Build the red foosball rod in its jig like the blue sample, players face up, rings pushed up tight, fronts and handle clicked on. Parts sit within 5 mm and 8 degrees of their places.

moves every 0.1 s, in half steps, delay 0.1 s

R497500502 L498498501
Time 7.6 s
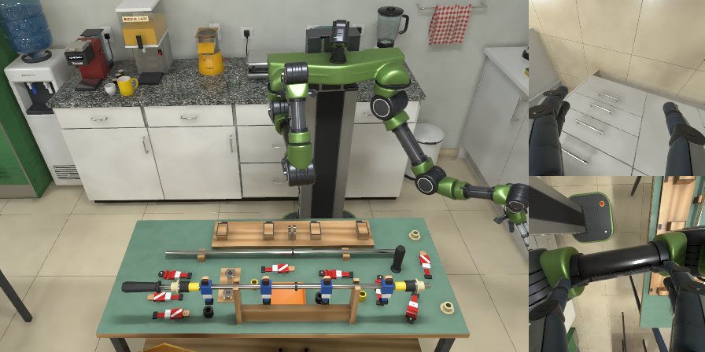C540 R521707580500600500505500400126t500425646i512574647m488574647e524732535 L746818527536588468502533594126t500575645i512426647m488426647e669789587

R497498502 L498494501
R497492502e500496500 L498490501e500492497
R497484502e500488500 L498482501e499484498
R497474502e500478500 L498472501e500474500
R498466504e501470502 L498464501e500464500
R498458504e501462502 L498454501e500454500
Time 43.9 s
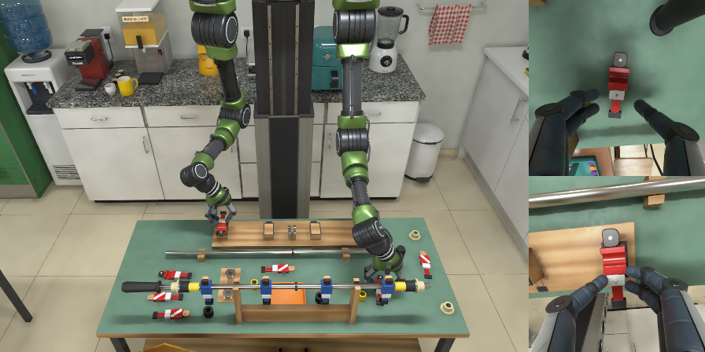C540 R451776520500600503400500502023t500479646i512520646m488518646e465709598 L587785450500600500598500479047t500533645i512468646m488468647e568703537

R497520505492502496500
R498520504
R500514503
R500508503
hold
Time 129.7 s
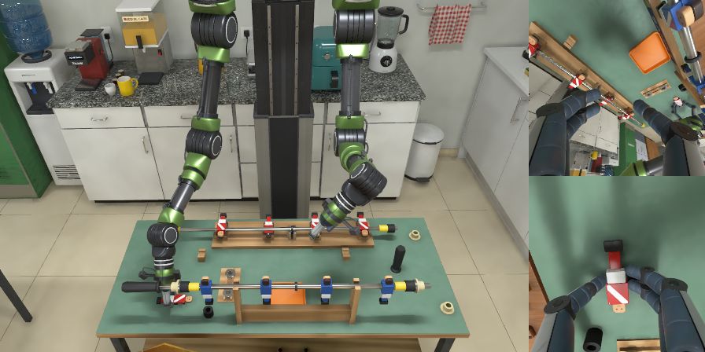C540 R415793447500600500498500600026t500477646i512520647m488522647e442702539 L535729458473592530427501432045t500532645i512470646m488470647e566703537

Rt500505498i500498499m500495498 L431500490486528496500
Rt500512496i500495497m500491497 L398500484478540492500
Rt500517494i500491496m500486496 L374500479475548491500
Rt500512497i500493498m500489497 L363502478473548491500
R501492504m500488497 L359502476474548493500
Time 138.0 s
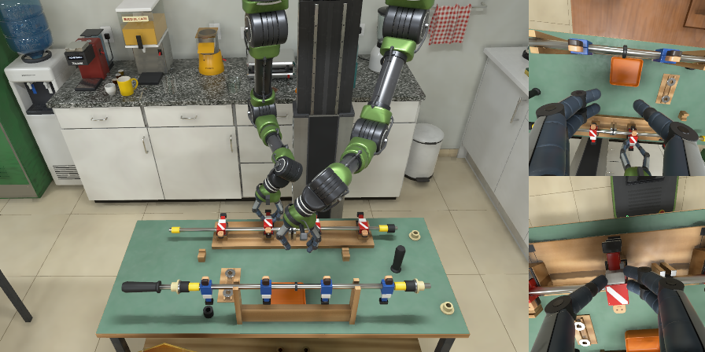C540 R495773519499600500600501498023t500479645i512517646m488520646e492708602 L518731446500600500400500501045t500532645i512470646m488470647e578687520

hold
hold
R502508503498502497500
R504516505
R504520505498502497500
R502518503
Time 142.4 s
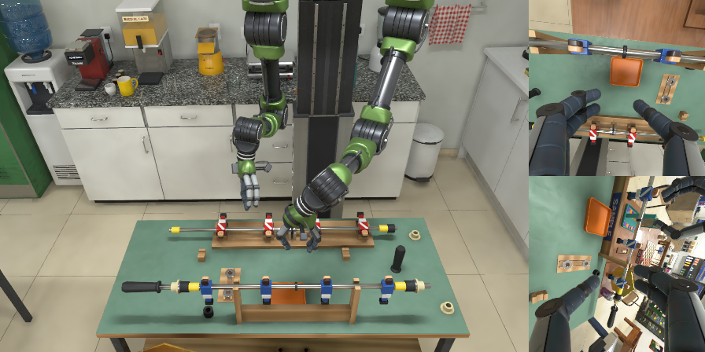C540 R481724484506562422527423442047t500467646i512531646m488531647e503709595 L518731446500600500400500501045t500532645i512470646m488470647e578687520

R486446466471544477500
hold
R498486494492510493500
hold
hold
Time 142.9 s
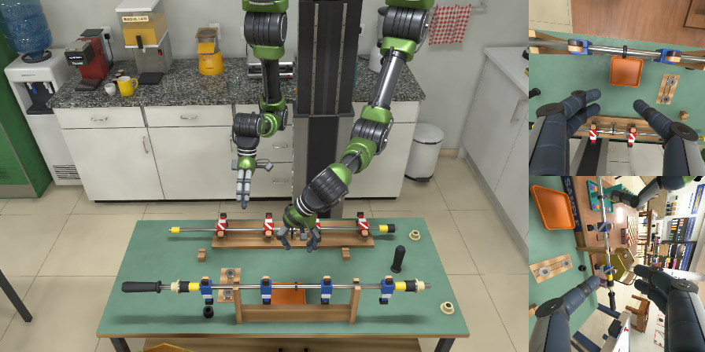C540 R478715478493549413502413451047t500467646i512531646m488531647e503710593 L518731446500600500400500501045t500532645i512470646m488470647e578687520

R504498502498500501500
hold
hold
hold
Lt500506502i500493502m500494502
Lt500521504i500479504m500480504
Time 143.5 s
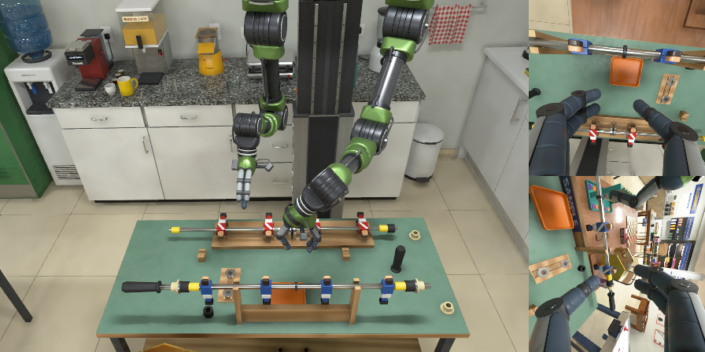C540 R478715478493548413502413451047t500467646i512531646m488531647e503710594 L518731446500600500400500501045t500532645i512470646m488470647e578687520

Lt500532502i500468502m500470502
Lt500532499i500468499m500464498
Lt500525496i500475496m500474496
Li500486497
hold
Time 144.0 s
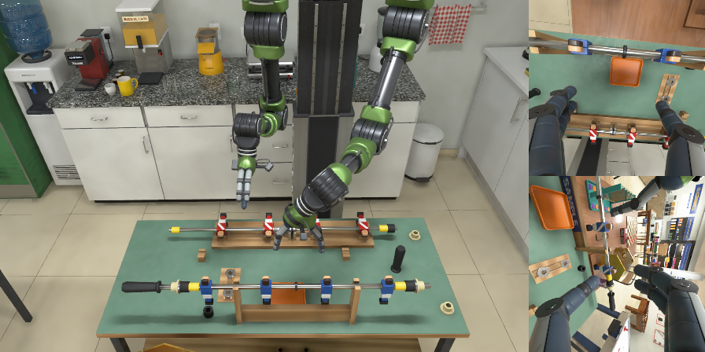C540 R478715478493548413502413451047t500467646i512531646m488531647e503710594 L518731446500600500400500501120t500569647i512433648m488431648e578687520

hold
hold
B496493500
B489482500
B481470500
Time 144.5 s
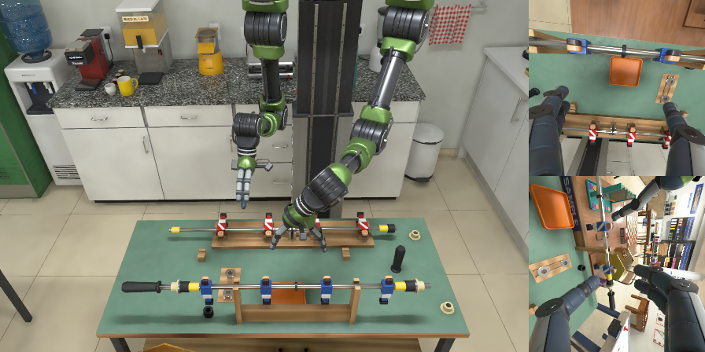C540 R477715479493549413503413451047t500467646i512531646m488531647e502710594 L517731446499600500400499501126t500575645i512426647m488426647e577687521

B476460500
B472453499
B469450499
B469451500
R506500498 B473456500
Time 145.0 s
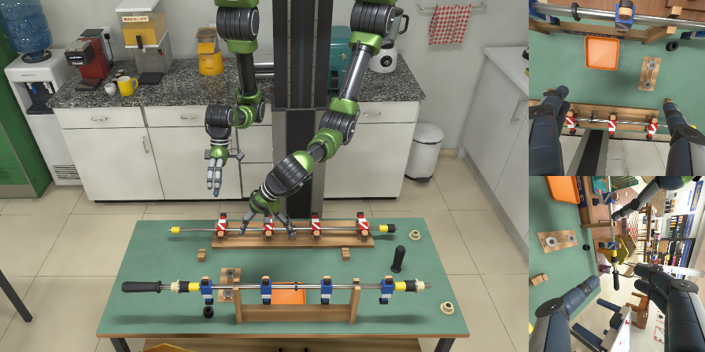C540 R451715495493548413502413451047t500467646i512531646m488531647e480710608 L491731463500600500400500502126t500575645i512426647m488426647e555687535

B478464500
B484474500
B491486500
hold
hold
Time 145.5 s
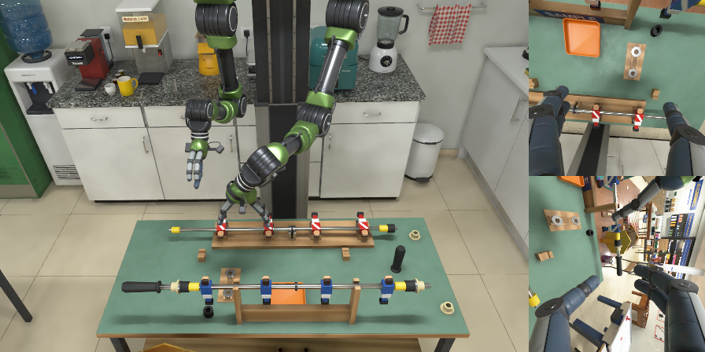C540 R437715504493548413502413451047t500467646i512531646m488531647e462710619 L477731472500600500400500502126t500575645i512426647m488426647e538687546

hold
hold
hold
hold
hold
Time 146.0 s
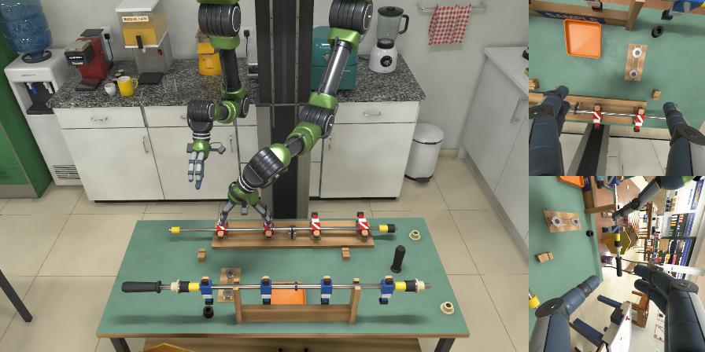C540 R438715504493548413502413451047t500467646i512531646m488531647e463710619 L478731471500600500400500502126t500575645i512426647m488426647e538687546

hold
hold
hold
hold
hold
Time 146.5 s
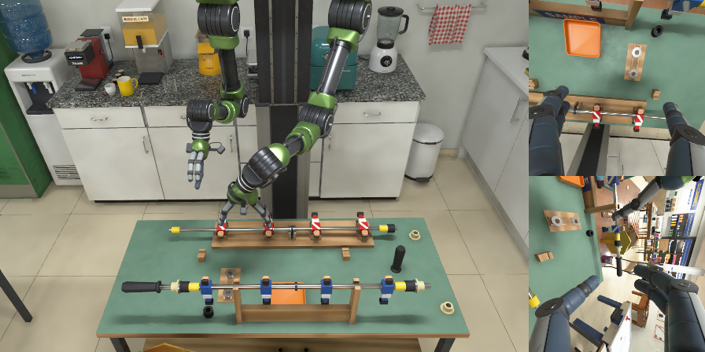C540 R438715504493549413502413451047t500467646i512531646m488531647e463710619 L478731471500600500400500502126t500575645i512426647m488426647e538687546

hold
R500502503 L502502503
R501510502e499512496 L501510502e500510497
R504522502e499526496 L503522500e500522497
R504536502e498542497 L503536500e499538498
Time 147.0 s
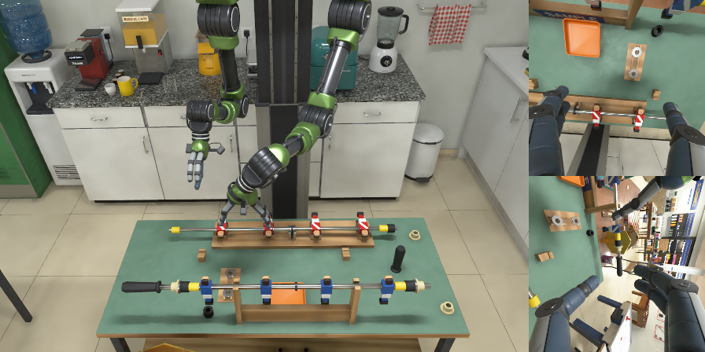C540 R437716504493548413502413451047t500467646i512531646m488531647e463710619 L478732471500600500400500502126t500575645i512426647m488426647e538688546

R504550502e499550498 L502550503e499548498
R501562502e500554503 L502564503e500554500
R501566502e501554504 L502564503e500556500
R502560503e501554502 L502560503e500554500
R502554503e500554500 L501554502e499552498
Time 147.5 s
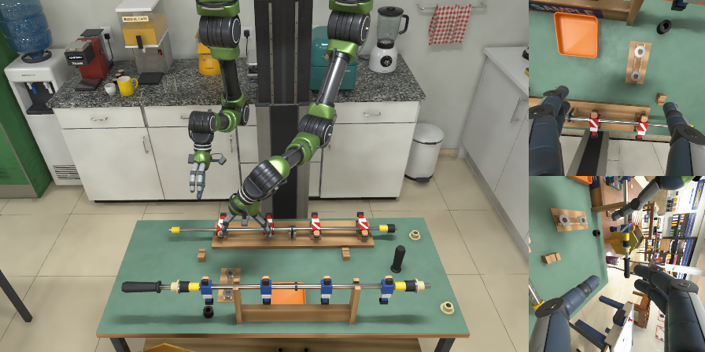C540 R438728504493549413502413451047t500467646i512531646m488531647e463720620 L478744471500600500400500502126t500575645i512426647m488426647e538697546

R502550503e499554496 L501550502e499552498
R501550502e499556496 L501550502e499552498
R501552502e499556496 L501552502e499554498
R501552502e499556496 L502552503e499554498
R501552502e499556498 L502552503e499554498
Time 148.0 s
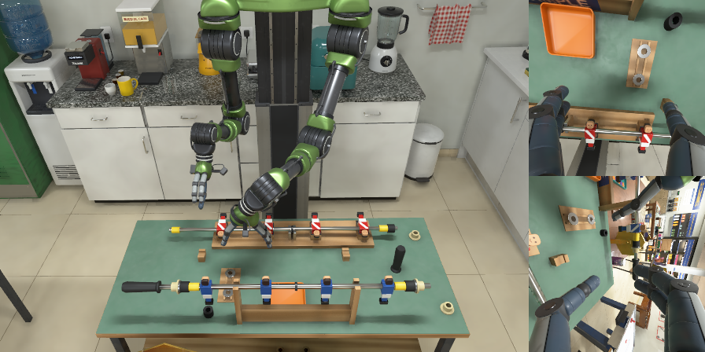C540 R438739504493548413502413451047t500467646i512531646m488531647e463731620 L478755471500600500400500502126t500575645i512426647m488426647e538709546

R502554503e499554498 L502554503e499554498
R502552503e499554498 L502552503e499552498
R502552503e499554498 L501552502e499552498
R501552502e499554496 L501552502e499552498
R501552502e499554496 L501552502e499552498
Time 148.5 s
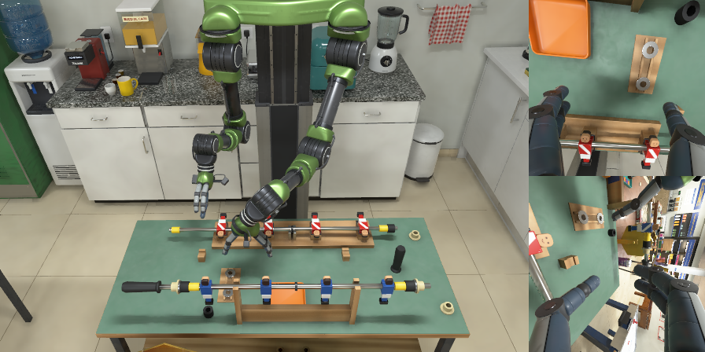C540 R438751504493548413502413451047t500467646i512531646m488531647e463742620 L478766471500600500400500502126t500575645i512426647m488426647e538720546

R501546502e498554494 L501546502e499552498
R501536502e498552491 L501536502e500548497
Re498536491 Le500532497
L502508503
R502502503
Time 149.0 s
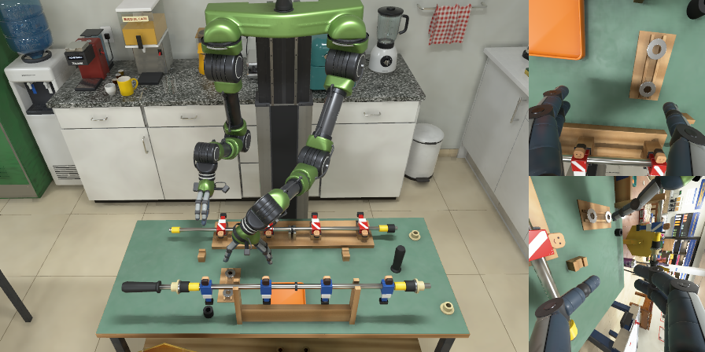C540 R438759504493548413502413451047t500467646i512531646m488531647e463753619 L478774471500600500400500502126t500575645i512426647m488426647e538730546

hold
hold
hold
L483508501t500498500i500502500m500502500
L460518501t500489500i500510500m500510500
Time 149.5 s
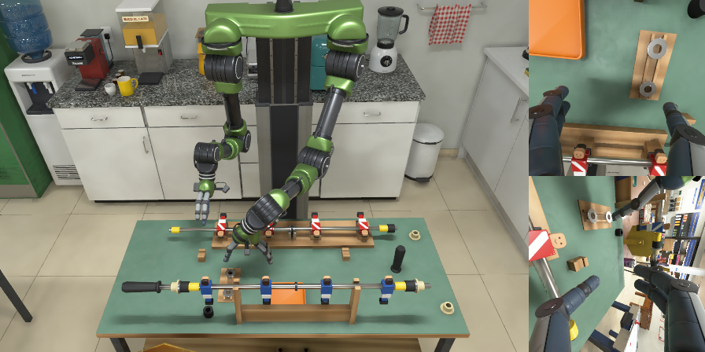C540 R438759504493548413502413451047t500467646i512531646m488531647e463753619 L478775471500600500400500502126t500575645i512426647m488426647e538731546

L428534503t500488500i500512500m500512500
L410546502t500488500i500511500m500511500
L422556505t500489500i500511500m500511500
L450558504t500488500i500511500m500511500
L478542505t500489500i500511500m500511500
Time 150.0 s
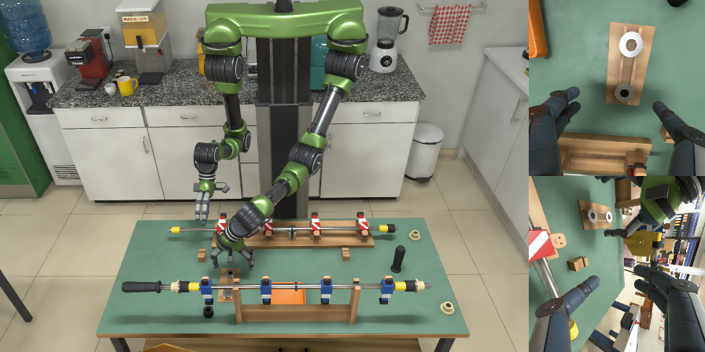C540 R437759504493548413502413451047t500467646i512531646m488531647e463753619 L463783471500600501400500502098t500558646i512443647m488443647e530724543

L494522502t500489499i500511500m500511500
Lt500489494i500511495m500511495
Lt500488490i500511491m500511491
Lt500487486i500513485m500513485
Lt500496498i500501500m500501500
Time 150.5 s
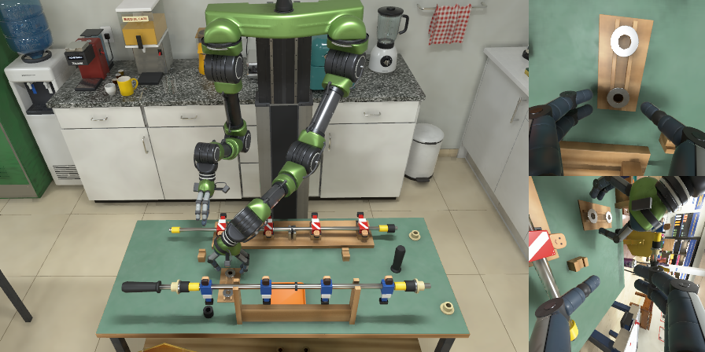C540 R438759504493548413502413451047t500467646i512531646m488531647e463753619 L462787471500600500400500502060t500539638i512462640m488462640e528722542

Lt500494498i500503499m500504499
Lt500498497i500502497m500502497
L501508502t500496497i500505496m500505496
L501522502t500493497i500506497m500505497
L501534502t500500497i500501496m500501496
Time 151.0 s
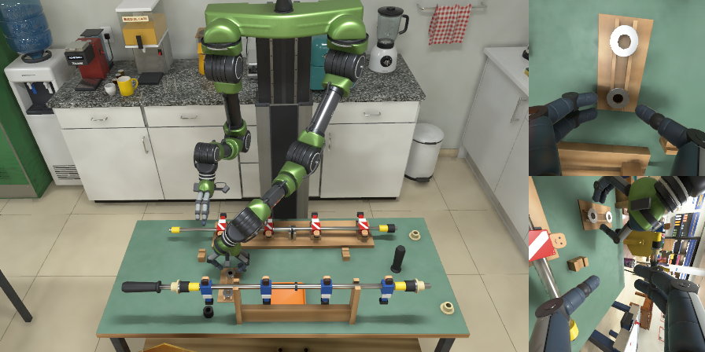C540 R438759504493548413502413451047t500467646i512531646m488531647e463753619 L462788471500600500400500502046t500532633i512468635m488468635e528722542

L501538502t500501499i500499499m500499499
L502530503t500503498i500499497m500499497
Lt500502499i500499498
L502506503
hold
